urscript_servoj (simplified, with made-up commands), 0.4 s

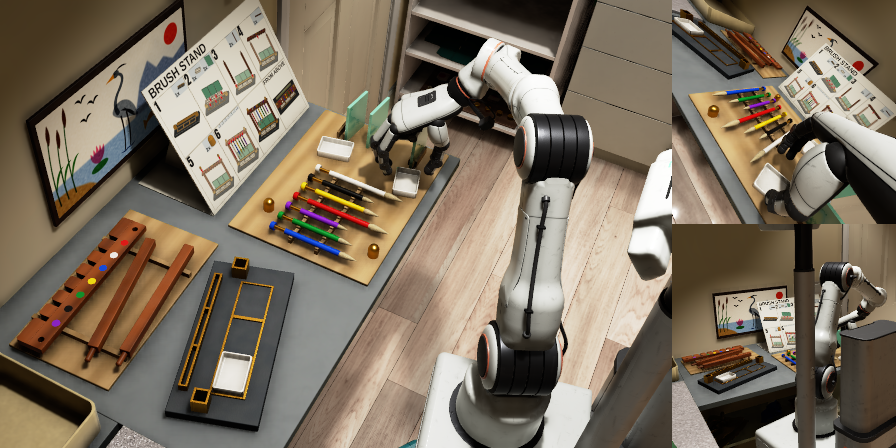R joints 74 18 96 17 82 -126, 333 -468 983, 0 1 -100, 98 21 1, 66, tips 21 23 176, 34 110 178, 9 110 178, -14 57 94, -30 55 84. Torso joints 461. Base. Camera 221 838 2159, 13 -67 -73, -96 -26 7
servoj([1.2970, 0.3179, 1.6746, 0.2962, 1.4292, -2.1915])
rq_move(131)
set_thumb([0.021, 0.023, 0.176])
set_index([0.034, 0.110, 0.178])
set_middle([0.009, 0.110, 0.178])
set_ring([-0.014, 0.057, 0.094])
set_little([-0.030, 0.055, 0.084])
set_torso([0.461])
set_base([0.000, 0.000, 0.0000])

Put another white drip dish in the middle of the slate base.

servoj([1.3004, 0.2953, 1.7579, 0.3656, 1.2901, -2.1149])
rq_move(130)
set_thumb([0.021, 0.022, 0.176])
set_little([-0.030, 0.055, 0.085])
